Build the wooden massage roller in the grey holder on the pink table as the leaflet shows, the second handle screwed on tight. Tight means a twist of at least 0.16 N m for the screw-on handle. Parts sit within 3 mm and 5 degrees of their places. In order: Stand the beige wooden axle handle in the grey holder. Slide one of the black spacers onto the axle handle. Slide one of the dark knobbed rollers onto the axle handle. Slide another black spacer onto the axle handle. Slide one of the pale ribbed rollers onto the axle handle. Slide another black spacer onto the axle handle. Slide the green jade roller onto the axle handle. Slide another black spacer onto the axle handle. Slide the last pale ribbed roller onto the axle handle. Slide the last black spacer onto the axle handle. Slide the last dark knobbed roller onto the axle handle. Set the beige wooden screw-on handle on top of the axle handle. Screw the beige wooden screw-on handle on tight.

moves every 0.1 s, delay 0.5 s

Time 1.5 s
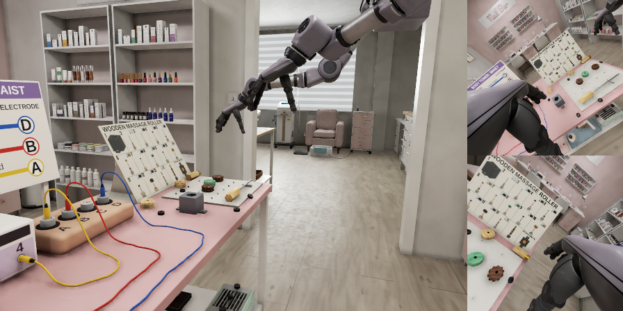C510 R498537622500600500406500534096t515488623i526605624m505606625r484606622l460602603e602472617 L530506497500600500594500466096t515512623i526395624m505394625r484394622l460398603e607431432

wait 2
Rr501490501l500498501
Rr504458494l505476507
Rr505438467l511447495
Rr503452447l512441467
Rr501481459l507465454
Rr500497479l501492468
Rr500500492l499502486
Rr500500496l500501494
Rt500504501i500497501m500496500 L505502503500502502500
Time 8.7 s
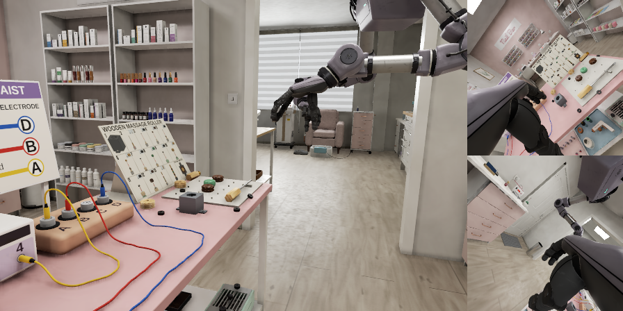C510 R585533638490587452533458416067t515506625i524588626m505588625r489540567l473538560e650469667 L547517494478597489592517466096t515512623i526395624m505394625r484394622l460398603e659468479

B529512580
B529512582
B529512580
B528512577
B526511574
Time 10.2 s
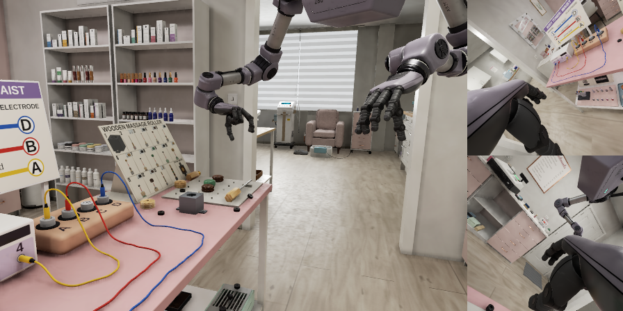C510 R506533556529587461584458467067t515506625i524588626m505588625r489540567l473538560e531469624 L585517430493597476588517545096t515512623i526395624m505394625r484394622l460398603e673468501

hold
hold
hold
hold
hold
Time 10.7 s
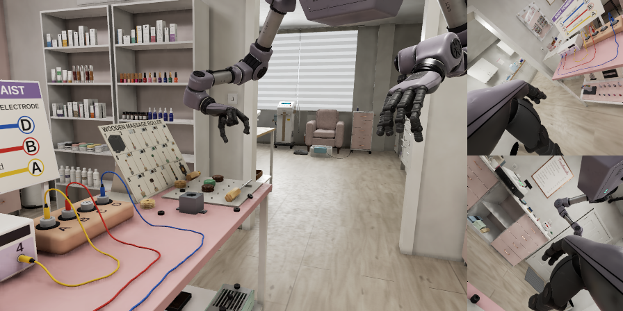C510 R504533548531587462586458472067t515506625i524588626m505588625r489540567l473538560e523469616 L590517427494597476585517549096t515512623i526395624m505394625r484394622l460398603e673468504

R500502500 L500502500
R500507500e500508500 L500507500e500507500
R500514500e500514501 L500514500e501515500
R500519500e500520501 L500519500e500520500
R500523500e501522498 L500523500e499521501
R500526500e502524496 L500526500e498522501
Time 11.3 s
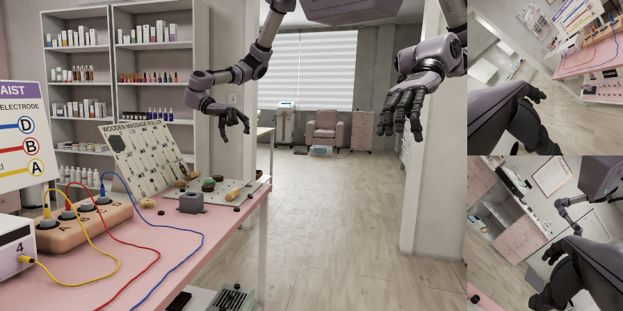C510 R504534548531587462586458472067t515506625i524588626m505588625r489540567l473538560e523469616 L590518427494597476585517549096t515512623i526395624m505394625r484394622l460398603e673468504

R500524500e501522498 L500524500e499521501
R500520500e500520500 L500520500e500520500
R500519500e500520500 L500519500e500520500
R500520500e500520500 L500520500e500520500
R500520500e500520500 L500520500e500520500
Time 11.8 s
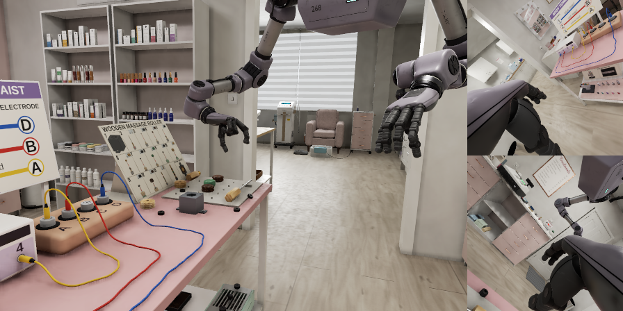C510 R504546548531587462586458472067t515506625i524588626m505588625r489540567l473538560e523480615 L590530427494597476585517549096t515512623i526395624m505394625r484394622l460398603e672478504

R500520500e500520500 L500520500e500520500
R500519500e500519501 L500519500e501520499
R500519500e500520501 L500519500e501520500
R500521500e500521500 L500521500e500521500
R500520500e500520500 L500520500e500520500
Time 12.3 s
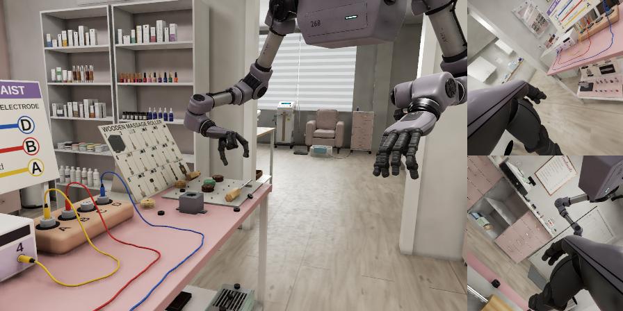C510 R504556548531587462586458472067t515506625i524588626m505588625r489540567l473538560e523491615 L590540427494597476585517549096t515512623i526395624m505394625r484394622l460398603e672489504

R500520500e500520501 L500520500e500520500
R500519500e500519501 L500519500e501520500
R501517500e499519503 L500517500e502520499
R500511500e498514505 L500511500e503516498
R500506500 L500506500
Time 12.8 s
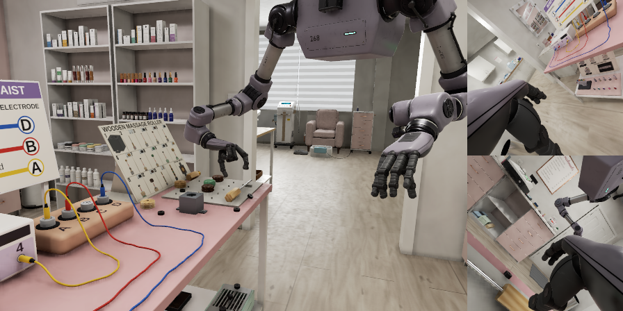C510 R504568548531587462586458472067t515506625i524588626m505588625r489540567l473538560e523502615 L590552427494597476585517549096t515512623i526395624m505394625r484394622l460398603e672501504

L500501500
hold
hold
hold
R497499503500500501500i500501500m500499500
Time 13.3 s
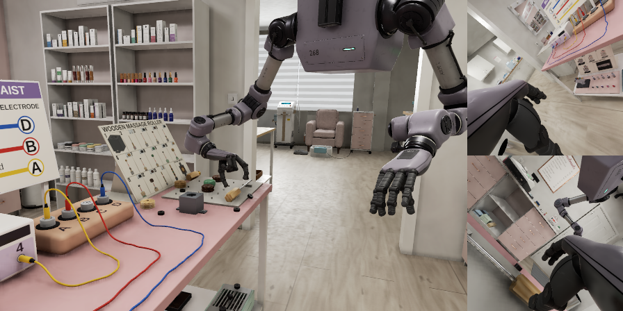C510 R504575548531587462586458472067t515506625i524588626m505588625r489540567l473538560e523511617 L590558427494597476585517549096t515512623i526395624m505394625r484394622l460398603e673509503

R495498506500501501500t500503500i500497500m500497500
R498499508501502500500t500506500i500498500r500500499l500500499
R503501507500503499500t500499500i500501500m500499500l500499500
R504501504t500500499i500499500
R502501501t500499500
hold
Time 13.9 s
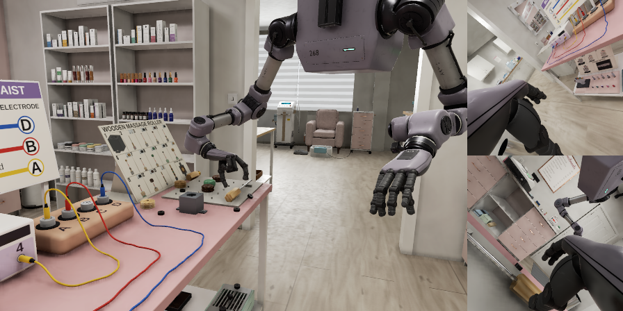C510 R503574549530588462586458472067t515506625i524588626m505587625r489540567l473538560e522509618 L590558427494597476585517549096t515512623i526395624m505394625r484394622l460398603e673509504

hold
R501509500t500502500m500498500
R501517500t500504500i500496500m500495500
R501519500t500504500m500495500
R500517500t500504500i500496500m500495500
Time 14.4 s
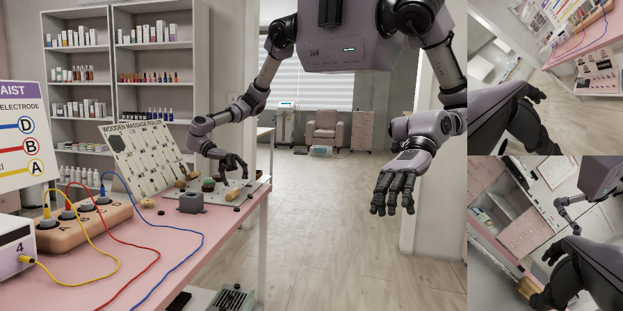C510 R504575551529587461585458469063t515508624i524586626m505586625r489540566l473537560e522507620 L590558427494597476585517549096t515512623i526395624m505394625r484394622l460398603e673509504

R500513500t500504500i500496500m500495500
R500510500t500504500i500495500m500495500
R500506500t500504500i500495500m500495500
Rt500503500i499494500m500495500
Rt501503500i499494500m500495500
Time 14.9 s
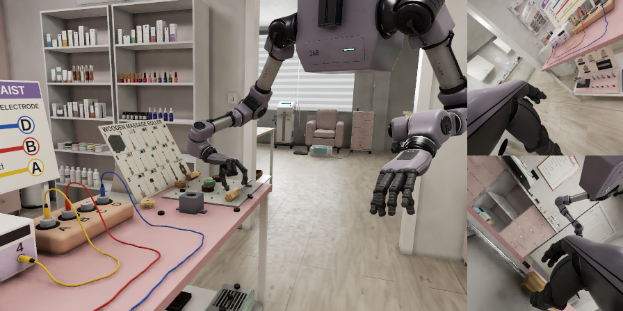C510 R504582551530587461585457469054t515512625i524582626m505580625r489540566l473537560e525512615 L590558427494597476585517549096t515512623i526395624m505394625r484394622l460398603e673509504

Ri499494500m500495500
Rt501503501i499493500m500495500
Ri499493500m500495500
Rt501503501i499493500m500495500
Rt501500500i500498499m500497500
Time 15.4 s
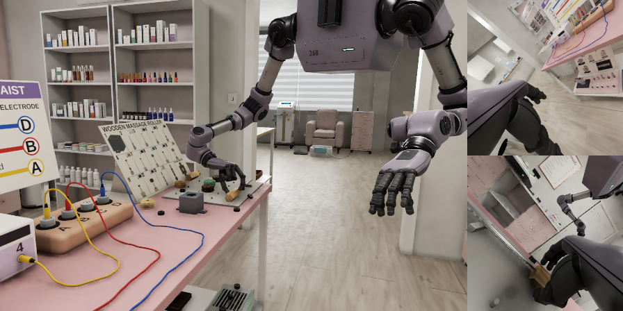C510 R503584551529588461586458469036t514521624i523573626m505572625r489540566l473537560e525513613 L590558427494597476585517549096t515512623i526395624m505394625r484394622l460398603e673509504

Rt502512497i499492498m500495498r500500499l500501499
Rt503525492i499486495m500489495r500500497l500500497
Rt504534487i499482494m500485493
R500499500r500500497l500500497
R500494500t504530489m500486494r500500497
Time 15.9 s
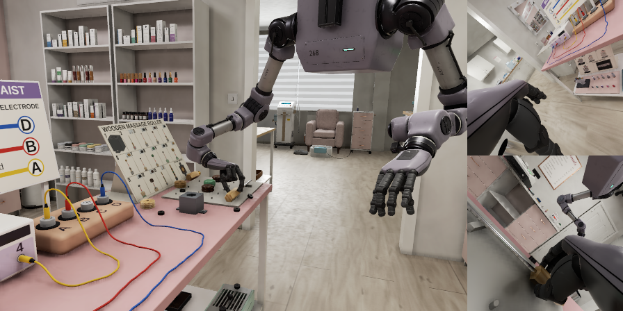C510 R504584551529588461585458469027t514524625i522566626m505566626r489540566l473537560e525513613 L590558427494597476585517549096t515512623i526395624m505394625r484394622l460398603e673509504

R500487500501501499500t503523493i499486496m500489496l500500498
R498482499503505497500r500500497l500500498
R496479496504510493500l500501498
R493481492506516489500t504527491i499484495m500487495r500501497l500501498
R491484489508520486500t504530489i499483494m500486494l500501498
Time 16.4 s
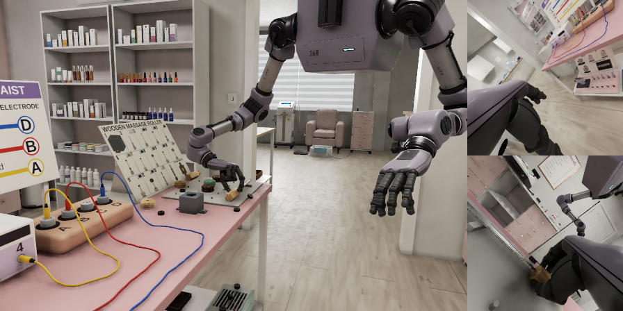C510 R504583551529588462585458469024t514526624i522565626m505565625r489540561l473538556e525513614 L590558427494597476585517549096t515512623i526395624m505394625r484394622l460398603e673509504

R488485486509522485500t504533487i498481493m500484493l500501498
R486485485508522485500r500501499
R485485483508523484500t505533487l500501499
R484485483508523484500r500502499
R483485483507523484500
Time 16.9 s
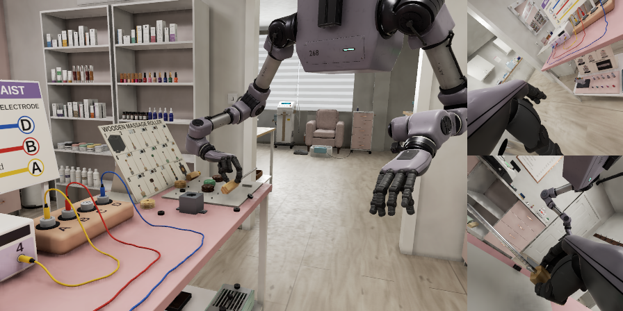C510 R501573547535586463564449443024t514526624i522565626m505565625r488541557l473539552e521507620 L590558427494597476585517549096t515512623i526395624m505394625r484394622l460398603e673509504

R482486483506523483500
R482487483505522483500
R483487483504522483500
R482487484504523482500
R482489485503523482500
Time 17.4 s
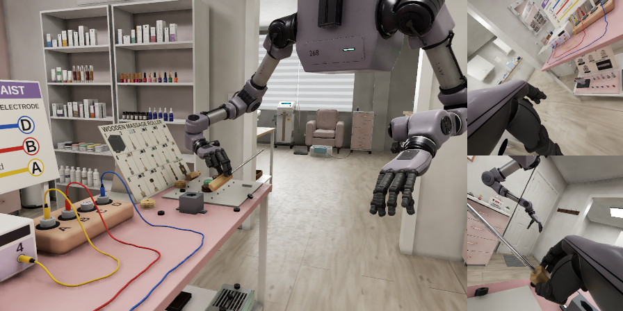C510 R493565539544581460523447418023t514527624i522565626m505565625r488543556l472540551e517503623 L590558427494597476585517549096t515512623i526395624m505394625r484394622l460398603e673509504

R482490485502522482500
R483492486501521481500
R483495487500522482500
R484496487498522482500
R485497489497522481500
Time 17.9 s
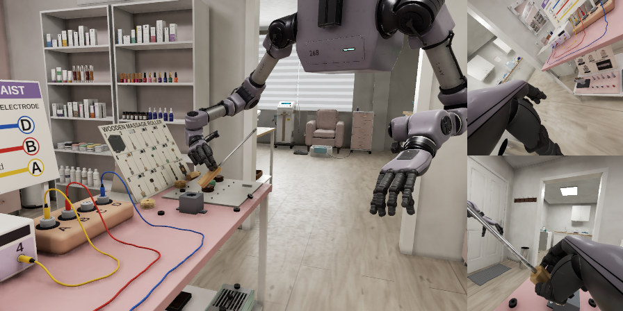C510 R483558530550568446470456416023t514527624i522565626m505565625r488543556l472540551e516500625 L590558427494597476585517549096t515512623i526395624m505394625r484394622l460398603e673509504

R485499490496522481500
R486500492495521482500
R488500493494521482500
R492500495494520482500
R495502497494517485500
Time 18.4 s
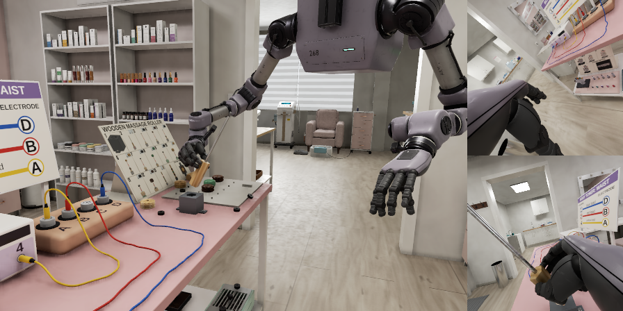C510 R474554522545550426426474437023t514527624i522565626m505565625r488543556l472540551e519502625 L590558427494597476585517549096t515512623i526395624m505394625r484394622l460398603e673509504

R497508498496510492500
R499512498
R499509499500501500500
hold
hold
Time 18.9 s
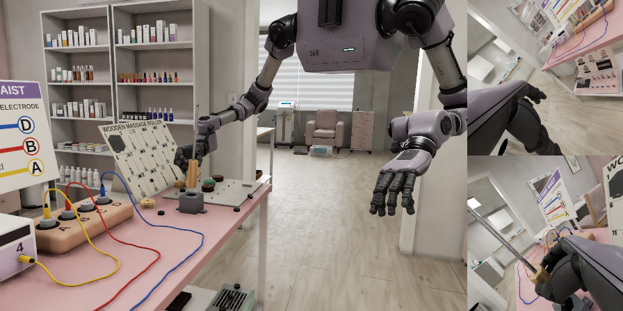C510 R468554518527528408404498471023t514527624i522565626m505565625r488543556l472540551e527506624 L590558427494597476585517549096t515512623i526395624m505394625r484394622l460398603e673509504

hold
R500503501500501499500
R500507502500502498500
R501509502
R500508500
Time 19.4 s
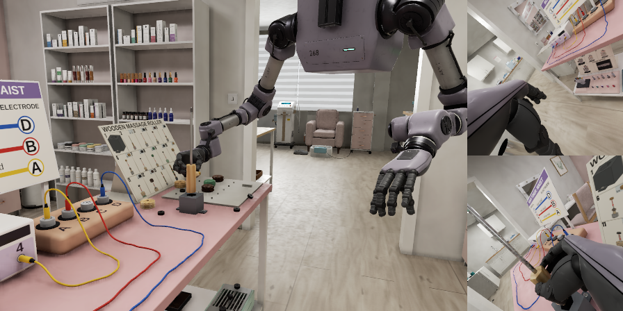C510 R467557518525526407403500475023t514527624i522565626m505565625r488543556l472540551e529509621 L590558427494597476585517549096t515512623i526395624m505394625r484394622l460398603e673509504

R499511500
R500515500
R500519500
R500521500
R500516500
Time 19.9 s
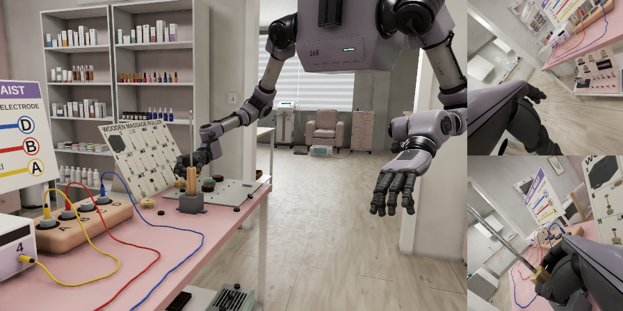C510 R467561518523526406403502476023t514527624i522565626m505565625r488543556l472540551e530510620 L590558427494597476585517549096t515512623i526395624m505394625r484394622l460398603e673509504

R500511501
R500505501
hold
hold
R500501500t505525492i499486496m500488495
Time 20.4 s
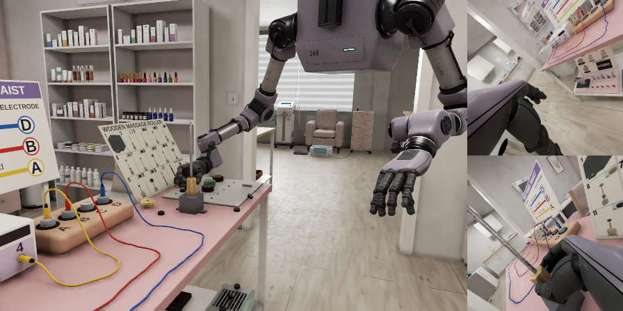C510 R467570518523525406403502476023t514527624i522565626m505565625r488543556l472540551e531514614 L590558427494597476585517549096t515512623i526395624m505394625r484394622l460398603e673509504

Rt501509498i500495499m500496499
R500501500t499500500i500501500m500501500
R500501501t500499500
R499499505i500501500m500501500
R497497512t500500499
R494493521t500498500i500503500m500503500
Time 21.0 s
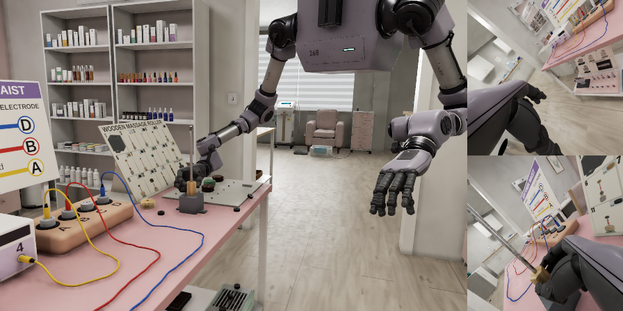C510 R467572518523526406403501476025t514526624i522566626m505565625r488543556l472540551e531515613 L590558427494597476585517549096t515512623i526395624m505394625r484394622l460398603e673509504

R492491528t500495500i501506500m500506500r500499503l500499502
R493491528t501493500i501509499m500509499r500497506l500498505
R494492522t501492500i501508499m500508499r500497507l501498505
R497495512t501495500m500505500r500499506l500499505
Rr500500504l500500504
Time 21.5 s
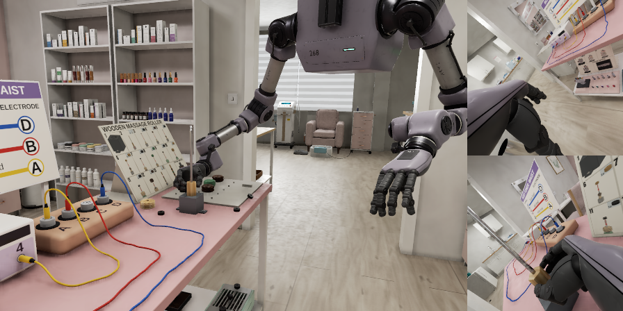C510 R466570523523526406403502476029t514524624i522568626m505568626r488543556l472540551e528512617 L590558427494597476585517549096t515512623i526395624m505394625r484394622l460398603e673509504

R500500500
hold
Rr500500501
hold
Ri500502501
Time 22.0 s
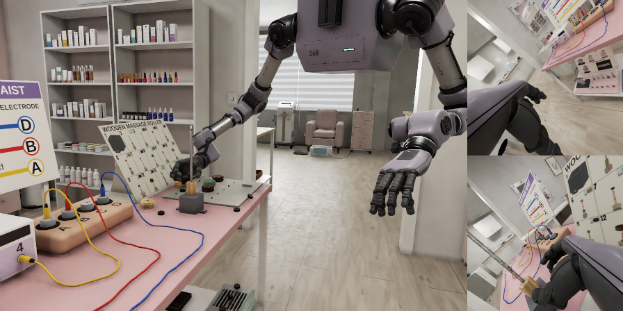C510 R463567533523526406403502476048t515515624i523578625m505578625r489540564l473538557e524505624 L590558427494597476585517549096t515512623i526395624m505394625r484394622l460398603e673509504

Rt500494501i501508502m500491497
Rt500484501i502515501m500474480
Rt500479500i502521499m500468461
Rt500480498m500479458
Ri501510498m500493473
Rm500498492
Rm500500496
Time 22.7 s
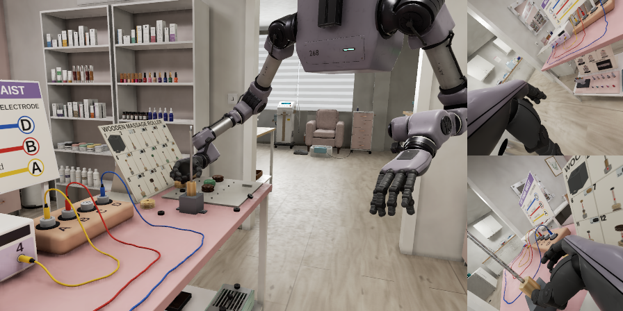C510 R463567533523526406403502476052t515511625i524584627m505571623r489540566l473538559e524505623 L590558427494597476585517549096t515512623i526395624m505394625r484394622l460398603e673509504

hold
R502500506502497503500t500508501i500497501
R505500517504491509500t500511501i499493501
R507501527506486515500t500512501i499490501
R508501533507482518500t500510497i499490500
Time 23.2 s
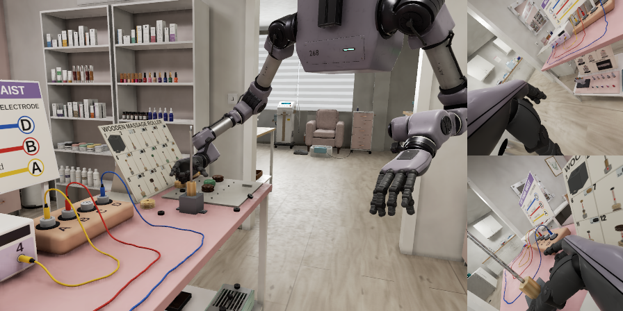C510 R463567533523526406403502476071t515488623i526605625m505543577r489540566l473538559e524505623 L590558427494597476585517549096t515512623i526395624m505394625r484394622l460398603e673509504

R509500534506481518500t500511492i499491498
R510500535506481519500t500506494i499491493
R511500536506481519500t500504494i500495495
R511500536505480519500i500496493
R510500536505480519500t500504499i500496500
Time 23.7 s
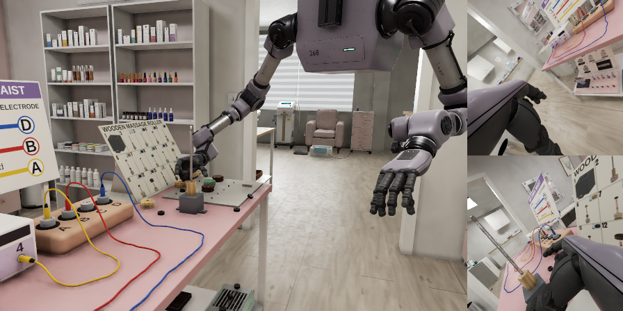C510 R467568543534539414410486458051t515502624i525594626m505544574r489540566l473538559e520499628 L590558427494597476585517549096t515512623i526395624m505394625r484394622l460398603e673509504

R510501536504480519500t500500499i500500499
R511501537504480518500i500500498
R511502537504480518500
R511502537503479518500t500499500
R511502537503479518500
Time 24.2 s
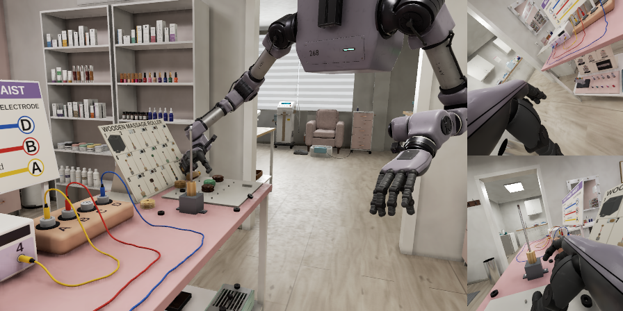C510 R473569562543560432438466430038t515511615i524583618m505544574r489540566l473538559e514489633 L590558427494597476585517549096t515512623i526395624m505394625r484394622l460398603e673509503

R511503537502479518500
R511504538502479518500
R511505536501479517500
R511507536501478517500
R511508534500478517500
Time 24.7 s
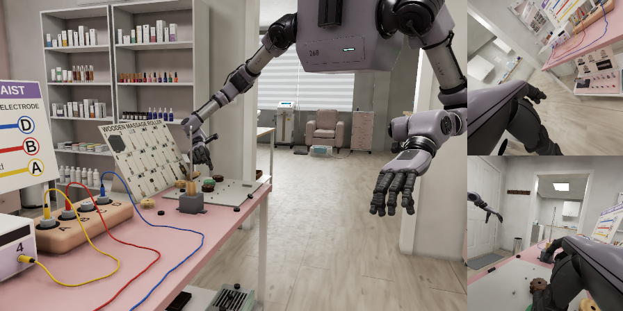C510 R478570583539579453483457412038t515511615i524582616m505544574r489540566l473538559e509481637 L590558427494597476585517549096t515512623i526395624m505394625r484394622l460398603e673509504

R511509532499478516500
R509510529499478516500
R508511525499479516500
R506513518498482513500
R503516509499489508500
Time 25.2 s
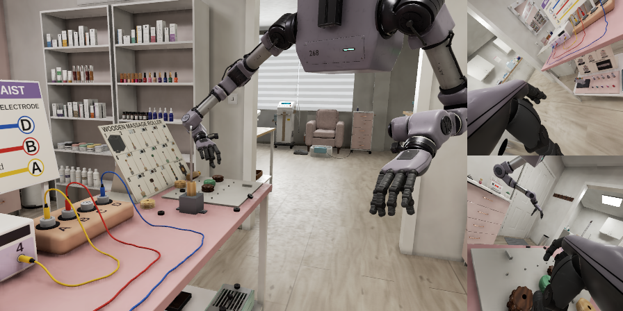C510 R484573604525592469534462414038t515510615i524582616m505544574r489540566l473538559e508475639 L590558427494597476585517549096t515512623i526395624m505394625r484394622l460398603e673509504

R502514503500495504500
hold
hold
hold
hold
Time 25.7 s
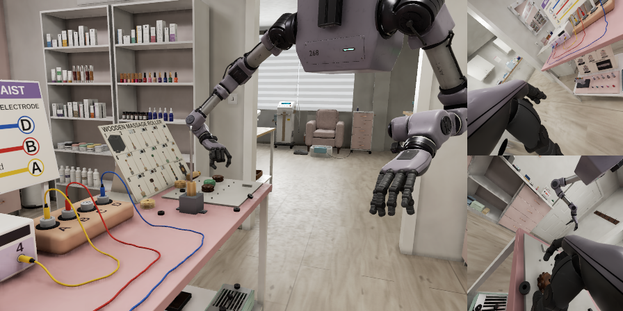C510 R488581618509596472572475436038t515510615i524582616m505544574r489540566l473538559e510476639 L590558427494597476585517549096t515512623i526395624m505394625r484394622l460398603e673509504

R500508500503502499500t500502498i500498498
R500515500505503498500t500505493i500495493
R500516499t500505494i500495494
R500514500t500504496i500496496
R500512501501500500500t500505499i500496499
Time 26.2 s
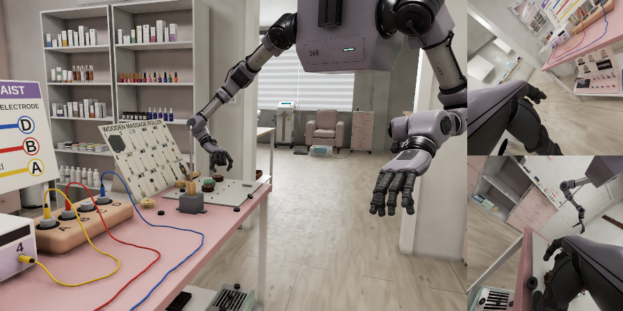C510 R488582618508596473573475437038t515510615i524582616m505544574r489540566l473538559e511478639 L590558427494597476585517549096t515512623i526395624m505394625r484394622l460398603e673509504

R500510500i500495500
Rt500506500i500495500
Ri500495500
Ri500495500
Rt500502500i500495500
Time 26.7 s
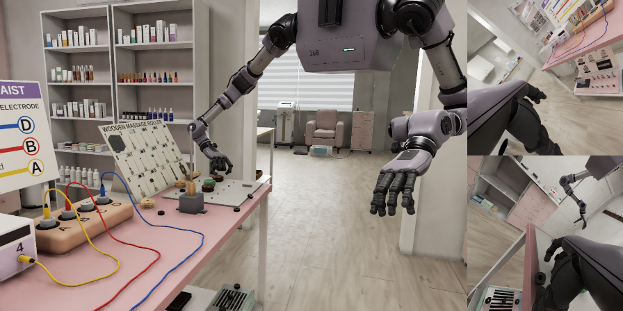C510 R488590618510597477571477434027t515517608i524575609m505544574r489540566l473538559e514487635 L590558427494597476585517549096t515512623i526395624m505394625r484394622l460398603e673509504

Rt500502500i500495500
Rt500502500i500495500
Rt500503500i500495500
Rt500503500i500495500
Rt500504500i500495500
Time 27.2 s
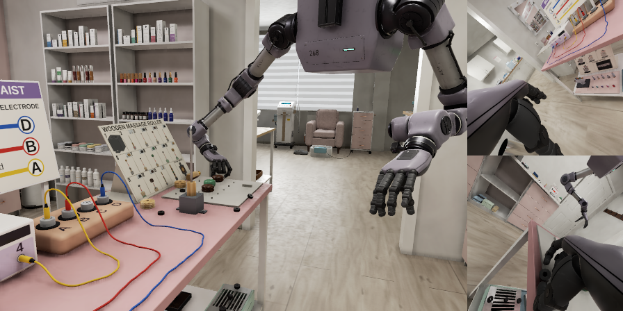C510 R488591618510597477571477433017t516524608i523567609m505544574r489540566l473538559e514489634 L590558427494597476585517549096t515512623i526395624m505394625r484394622l460398603e673509504

Rt500502500i500498500
R500494500t500501499i500499499
R499487499t501504498i500496497m500500497r500500497l500500498
R497478495502501497500t501506497i500494496
R495472487505502493500i500495498m500500497r500500497l500500497
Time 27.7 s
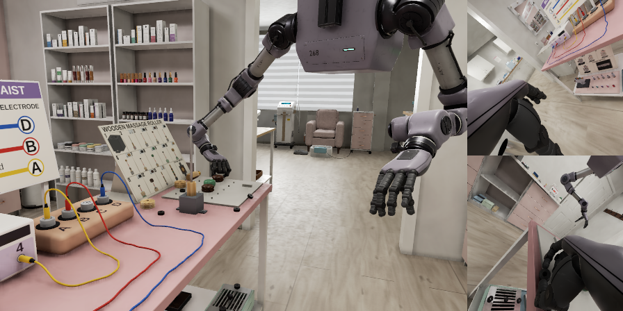C510 R488591618510597477571477433010t516527609i522560610m505544574r489540566l473538559e514489634 L590558427494597476585517549096t515512623i526395624m505394625r484394622l460398603e673509504

R492470474507502489500t500507498i499493498m500500497r500500497
R489469463508503487500m500500497l500500498
R487470458508504488500t501507498m500500497r500500497l500500498
R487471458508504489500m500500497r500501497l500500498
R488472457507504491500
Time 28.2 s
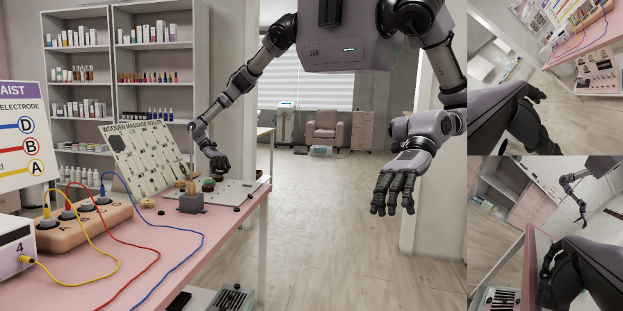C510 R487584617512597480570477432008t516528608i522559609m505544572r489540563l473538557e510479638 L590558427494597476585517549096t515512623i526395624m505394625r484394622l460398603e673509504

R489472456507504492500m500500497r500501497l500501498
R490472456507505493500
R490472456507506494500
R491472458506506495500m500501498r500501499l500501498
R491472457506506495500
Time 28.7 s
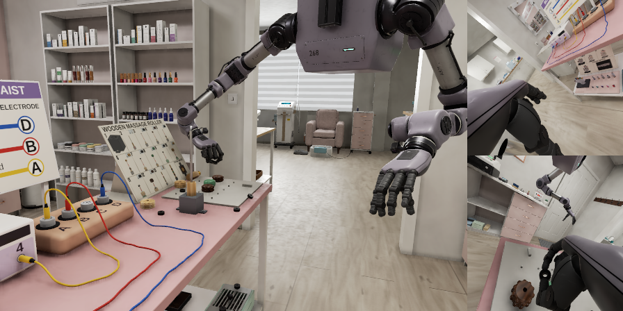C510 R482568596532595493560474424008t515529608i522559610m505544567r488541559l473538554e502474636 L590558427494597476585517549096t515512623i526395624m505394625r484394622l460398603e673509504

R491472458506507496500
R492472458506508497500
R493471458506508497500
R493471458505508497500
R494471458505509498500
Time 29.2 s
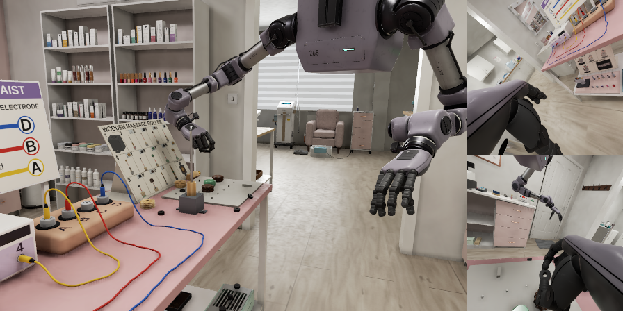C510 R476552573542591502550479416008t515529608i522559610m505545563r488542556l472539551e498477631 L590558427494597476585517549096t515512623i526395624m505394625r484394622l460398603e673509504

R494470458506510499500
R494471458506510499500
R495472456506511499500
R496475455506513499500
R496479457507514499500t502507498i500493496l500501500
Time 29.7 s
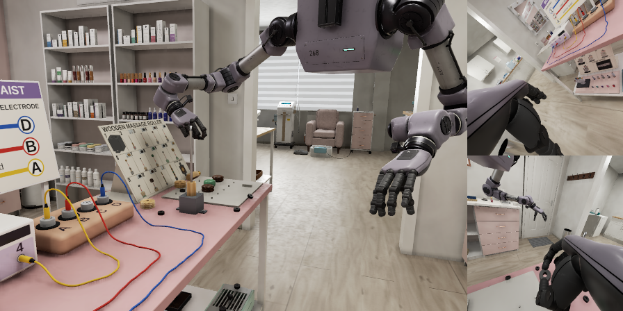C510 R472535550548587506536486408008t515529608i522559610m505545563r488543556l472540551e495486622 L590558427494597476585517549096t515512623i526395624m505394625r484394622l460398603e673509504

R497487463509514499500
R497496471509513500500
R499505483505508500500
R500511494502503500500
R500509500
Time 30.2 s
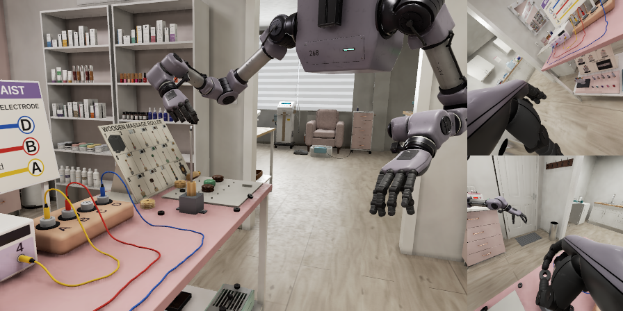C510 R469520526551586506515497401008t515529608i522559610m505545563r488543556l472540551e492499602 L590558427495597476585517549096t515512623i526395624m505394625r484394622l460398603e673509504

hold
R500501500
hold
hold
R500501500498500498500
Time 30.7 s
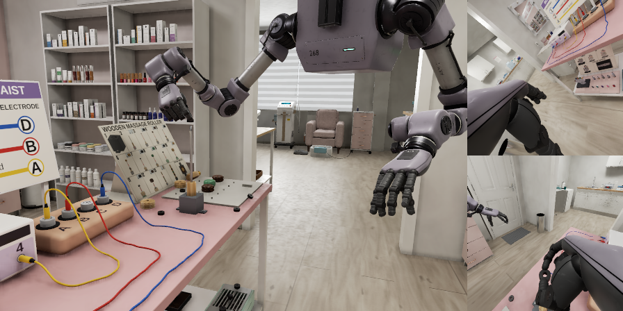C510 R468521515553585507500508400008t516529608i522559610m505545563r488543556l472541551e495507591 L590558427494597476585517549096t515512623i526395624m505394625r484394622l460398603e673509504

R500502500497500497500
R501505500498500498500
R501508500
R500511500
R500514500
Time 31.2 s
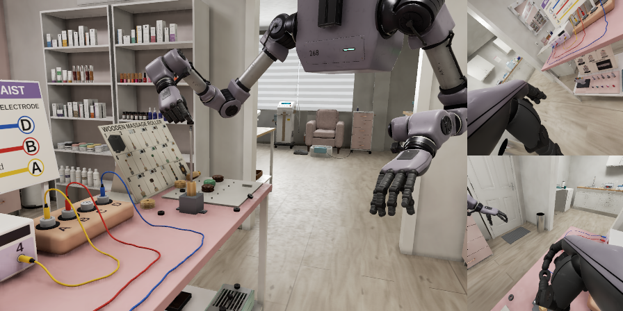C510 R469521515554584506500507400008t516529608i522559610m505545563r488543556l472541551e495507591 L590558427494597476585517549096t515512623i526395624m505394625r484394622l460398603e673509504

R500525500
R500536499
R500543500
R500545500
R500547500
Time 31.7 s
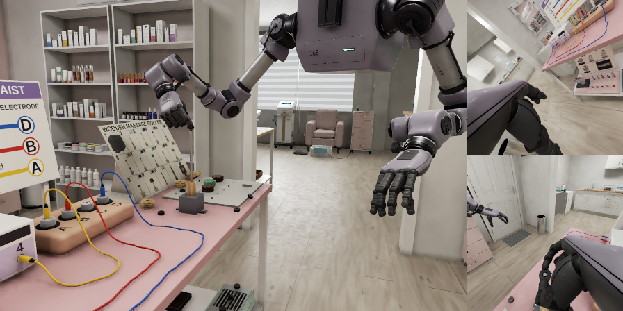C510 R469528515555583504500505400008t516529608i522559610m505545563r488543556l472541551e497508591 L590558427494597476585517549096t515512623i526395624m505394625r484394622l460398603e673509504

R500547500
R500543500
R500537500
R500527500
R500517500
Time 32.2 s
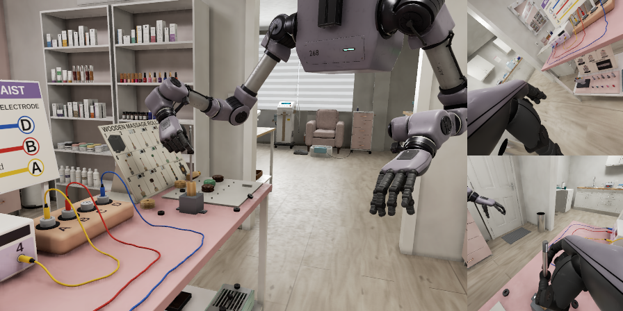C510 R469549515556583504500505400008t516529608i522558610m505545563r488543556l472541551e505515585 L590558427494597476585517549096t515512623i526395624m505394625r484394622l460398603e673509504

R499509500
hold
hold
hold
R501501500t501505498i500495497
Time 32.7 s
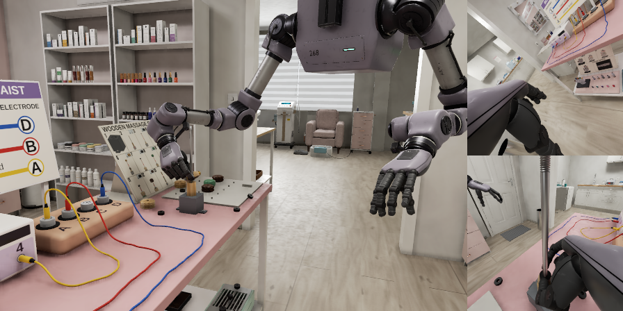C510 R469567515555583504500505400008t516529608i522558610m505545563r488543556l472541551e508518579 L590558427494597476585517549096t515512623i526395624m505394625r484394622l460398603e673509504

Rt500502499i500498499
Rt500499500i500501500
R499501501
R493499500t500499500i500501500
R486497499t500499500i500502500
R477495498t500497500i500503500
